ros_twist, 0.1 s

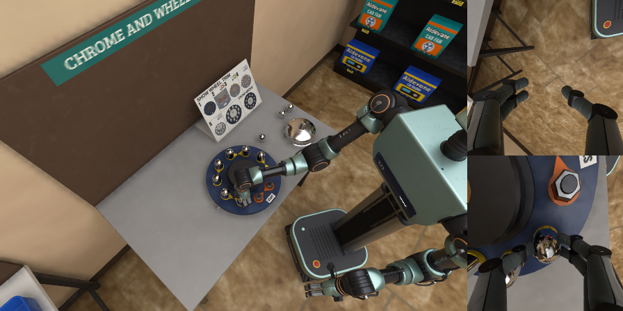R 589 -215 79, 0 0 -100, -33 94 0, 35, tips 0 -26 145, 12 27 146, -12 27 146. L 414 251 160, 34 0 -94, -91 25 -33, 52, tips 0 35 146, 12 -34 146, -12 -34 146. Base. Camera 739 216 1292, -12 -48 -87, -97 24 0

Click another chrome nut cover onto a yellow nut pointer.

right_twist: {linear: {x: 0.005, y: 0.003, z: 0.004}, angular: {x: 0.00, y: 0.00, z: 0.00}}
right_gripper: {position: 0.021}
right_thumb: {thumb_x: 0.000, thumb_y: -0.110, thumb_z: 0.040}
right_index: {index_x: 0.000, index_y: 0.079, index_z: 0.020}
right_middle: {middle_x: 0.000, middle_y: 0.090, middle_z: 0.020}
left_twist: {linear: {x: 0.000, y: 0.000, z: 0.000}, angular: {x: 0.00, y: 0.00, z: 0.00}}
left_gripper: {position: 0.053}
left_thumb: {thumb_x: 0.000, thumb_y: 0.000, thumb_z: 0.000}
left_index: {index_x: 0.000, index_y: 0.000, index_z: 0.000}
left_middle: {middle_x: 0.000, middle_y: 0.000, middle_z: 0.000}
cmd_vel: {linear: {x: 0.000, y: 0.000}, angular: {z: 0.00}}
